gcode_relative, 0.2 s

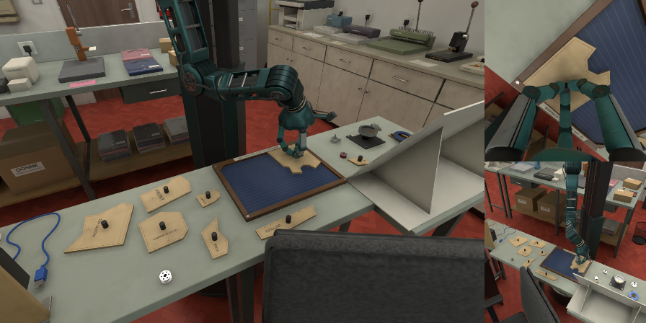R 108 366 30, -1 5 -100, 91 -42 -3, 6, tips 0 -9 153, 12 7 153, -10 6 152. Base. Camera 750 432 463, -75 -28 -60, -33 94 -3

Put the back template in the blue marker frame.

G91 G1 X-0.2 Y0.0 Z-1.1 A0.0 B0.0 C0.0 S0.0
M100 (thumb) -1.0 -9.2 4.3
M100 (index) 11.8 7.7 7.1
M100 (middle) -10.4 4.0 6.0
